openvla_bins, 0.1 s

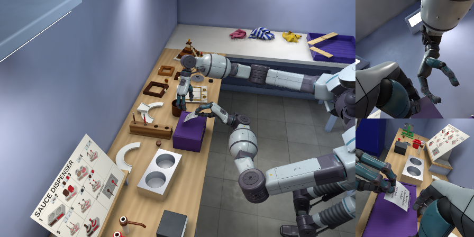R 59 -94 1673, 20 72 67, -54 65 -54, 64, tips 21 16 153, 30 101 154, 6 100 154. L 124 -33 1598, -89 16 43, 40 75 53, 0, tips 21 -50 153, 29 -65 155, 6 -68 154. Base. Camera 1234, -1 -75 -66

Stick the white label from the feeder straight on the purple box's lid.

128 130 127 127 129 127 138 128 128 128 128 128 128 128 128 128 127 131 131 129 126 126 0 128 128 128 128 128 128 128 128 128 128 128 128
